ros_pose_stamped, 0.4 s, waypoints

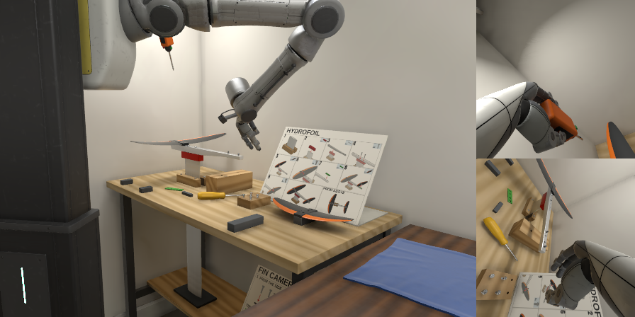R 456 -426 213, 22 -45 -87, 92 39 3, 35, tips 14 26 134, 25 80 135, 6 74 136, -11 43 71. L 730 -14 648, 39 -9 -92, -82 42 -39, 36, tips 14 -24 134, 26 -76 135, 7 -77 135, -12 -68 131. Base. Camera -829 -554 391, 97 14 -17, 15 -99 0
right_pose: {position: {x: 0.4564, y: -0.4258, z: 0.2127}, orientation: {x: 0.537, y: 0.803, z: -0.130, w: 0.222}}
right_gripper: {position: 0.0349}
right_thumb: {thumb_x: 0.0145, thumb_y: 0.0255, thumb_z: 0.1340}
right_index: {index_x: 0.0253, index_y: 0.0797, index_z: 0.1355}
right_middle: {middle_x: 0.0065, middle_y: 0.0737, middle_z: 0.1357}
right_ring: {ring_x: -0.0109, ring_y: 0.0433, ring_z: 0.0712}
left_pose: {position: {x: 0.7298, y: -0.0136, z: 0.6482}, orientation: {x: -0.518, y: 0.831, z: -0.144, w: 0.143}}
left_gripper: {position: 0.0357}
left_thumb: {thumb_x: 0.0143, thumb_y: -0.0243, thumb_z: 0.1338}
left_index: {index_x: 0.0260, index_y: -0.0756, index_z: 0.1355}
left_middle: {middle_x: 0.0073, middle_y: -0.0766, middle_z: 0.1355}
left_ring: {ring_x: -0.0116, ring_y: -0.0684, ring_z: 0.1312}
base: {forward: 0.0000, left: 0.0000, turn_left: 0.000}

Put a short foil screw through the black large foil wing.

right_pose: {position: {x: 0.4604, y: -0.4334, z: 0.1104}, orientation: {x: 0.600, y: 0.799, z: 0.005, w: 0.041}}
right_gripper: {position: 0.0238}
right_thumb: {thumb_x: 0.0149, thumb_y: 0.0303, thumb_z: 0.1340}
right_index: {index_x: 0.0253, index_y: 0.0709, index_z: 0.1355}
right_middle: {middle_x: 0.0065, middle_y: 0.0695, middle_z: 0.1356}
right_ring: {ring_x: -0.0108, ring_y: 0.0433, ring_z: 0.0713}
left_pose: {position: {x: 0.7297, y: -0.0133, z: 0.6489}, orientation: {x: -0.519, y: 0.831, z: -0.143, w: 0.140}}
left_gripper: {position: 0.0206}
left_thumb: {thumb_x: 0.0193, thumb_y: -0.0613, thumb_z: 0.1198}
left_index: {index_x: 0.0230, index_y: -0.0563, index_z: 0.1299}
left_middle: {middle_x: 0.0061, middle_y: -0.0608, middle_z: 0.1298}
left_ring: {ring_x: -0.0116, ring_y: -0.0694, ring_z: 0.1321}
base: {forward: -0.0003, left: 0.0002, turn_left: 0.000}
